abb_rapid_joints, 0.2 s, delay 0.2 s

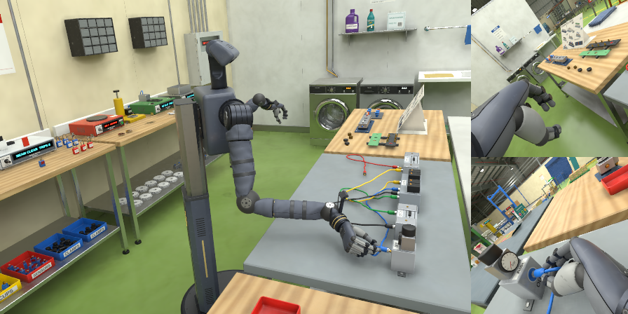R joints -6 18 26 85 -55 -57 162, 393 -688 53, 68 -66 -31, -70 -72 0, 0, tips 15 38 123, 20 60 127, 5 46 117, -10 40 66, -22 39 59. L joints 4 44 8 133 13 -89 45, 488 409 244, 32 14 -94, -81 -47 -35, 33, tips 15 -23 124, 23 -71 125, 6 -70 126, -10 -40 66, -21 -39 59. Torso joints 791. Base. Camera -268 -1622 778, 21 92 -33, 97 -25 -8
T_ROB_R: MoveAbsJ [-5.8,18.5,26.0,84.7,-55.3,-56.8,162.2], vmax, fine, tool0;
T_ROB_R: g_MoveTo 0.3;
T_ROB_R: Set_thumb [14.8,37.8,123.3];
T_ROB_R: Set_index [20.2,59.9,126.7];
T_ROB_R: Set_middle [4.9,46.3,116.7];
T_ROB_R: Set_ring [-9.9,40.3,66.1];
T_ROB_R: Set_little [-21.5,38.6,59.4];
T_ROB_L: MoveAbsJ [4.3,44.3,7.8,132.7,12.8,-88.6,45.4], vmax, fine, tool0;
T_ROB_L: g_MoveTo 32.7;
T_ROB_L: Set_thumb [15.0,-22.8,124.5];
T_ROB_L: Set_index [23.5,-70.5,125.3];
T_ROB_L: Set_middle [6.4,-70.3,125.7];
T_ROB_L: Set_ring [-10.0,-40.2,66.0];
T_ROB_L: Set_little [-21.1,-39.3,59.5];
Set_torso [790.9];
Set_base [0.0,0.0,0.0];

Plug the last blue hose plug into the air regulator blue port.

T_ROB_R: MoveAbsJ [-6.1,18.4,26.1,85.0,-55.4,-56.9,162.2], vmax, fine, tool0;
T_ROB_R: g_MoveTo 0.0;
T_ROB_R: Set_thumb [20.2,54.6,117.8];
T_ROB_R: Set_index [19.8,49.3,123.3];
T_ROB_R: Set_middle [4.7,47.9,119.6];
T_ROB_R: Set_ring [-9.9,40.2,65.6];
T_ROB_R: Set_little [-21.3,38.6,59.4];
T_ROB_L: MoveAbsJ [4.4,44.3,7.7,132.7,12.7,-88.6,45.4], vmax, fine, tool0;
T_ROB_L: g_MoveTo 32.4;
T_ROB_L: Set_thumb [15.0,-22.9,124.5];
T_ROB_L: Set_index [23.5,-70.8,125.4];
T_ROB_L: Set_middle [6.4,-70.2,125.7];
T_ROB_L: Set_ring [-10.1,-40.2,66.0];
T_ROB_L: Set_little [-21.6,-39.4,58.9];
Set_base [-0.1,0.0,0.0];
